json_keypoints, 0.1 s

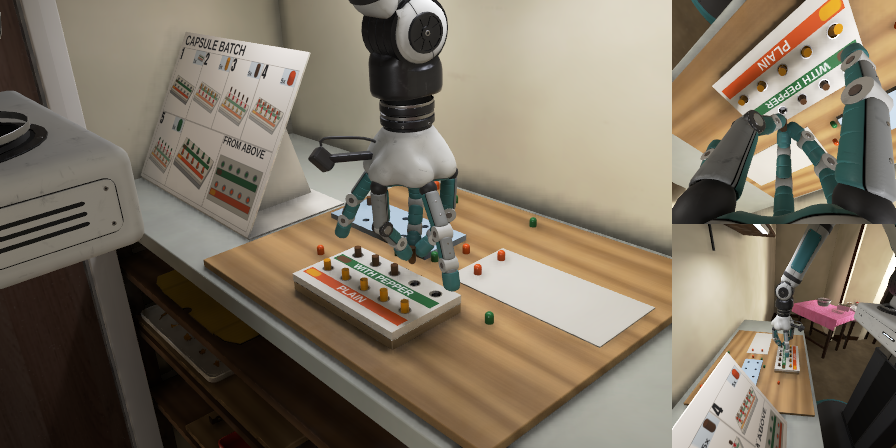R 491 -57 87, 0 0 -100, 100 1 0, 4, tips 0 -10 146, 94 -30 143, 6 8 147, -6 8 147, -90 -29 144. Base. Camera 1 -589 451, 53 74 -41, 79 -61 -8
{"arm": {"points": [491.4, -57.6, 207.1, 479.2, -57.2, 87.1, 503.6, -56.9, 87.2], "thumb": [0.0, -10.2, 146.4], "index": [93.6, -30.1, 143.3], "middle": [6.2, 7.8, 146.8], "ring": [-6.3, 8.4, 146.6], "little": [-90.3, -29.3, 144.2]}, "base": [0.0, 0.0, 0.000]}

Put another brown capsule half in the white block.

{"arm": {"points": [491.5, -59.0, 207.5, 481.5, -59.1, 87.5, 501.5, -58.8, 87.5], "thumb": [0.0, -2.0, 141.2], "index": [91.2, -30.0, 144.7], "middle": [1.1, 1.6, 142.6], "ring": [-2.2, 2.7, 142.6], "little": [-89.5, -29.0, 144.6]}, "base": [0.1, -0.1, -0.001]}
